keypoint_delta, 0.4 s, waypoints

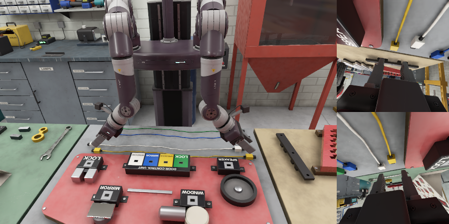R -317 553 700, -70 71 7, -11 -1 -99, 40. L 282 553 634, 71 70 -7, 10 0 100, 40. Base. Camera 618, -2 52 85, 100 5 0

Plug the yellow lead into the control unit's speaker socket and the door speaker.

R495546498500501490502501510 L498546500499499486500498508
